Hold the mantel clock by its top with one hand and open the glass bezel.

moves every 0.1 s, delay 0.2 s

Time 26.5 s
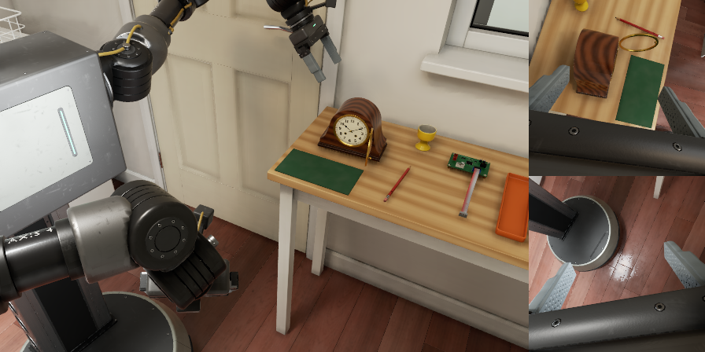C538 R471646362488585551599508510110e420578305 L543619508554580474456500410110e452579552

done
